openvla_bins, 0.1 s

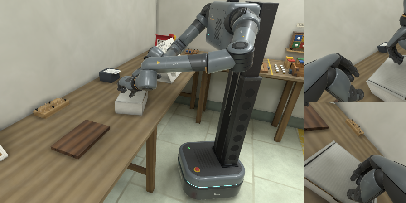R -76 -86 1221, 6 88 47, -99 0 14, 19, tips 17 27 124, 25 63 125, 6 64 124, -14 64 121. L -123 -46 1006, -20 57 80, 75 61 -25, 30, tips 17 -23 124, 26 -70 125, 6 -70 124, -13 -40 67. Base. Camera 1395, 2 -88 -47

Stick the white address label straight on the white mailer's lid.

128 128 128 128 128 128 32 128 128 128 128 129 128 128 128 128 128 128 128 128 128 128 128 128 128 80 128 128 128 128 128 128 128 128 128 128 128 128 128 128 128
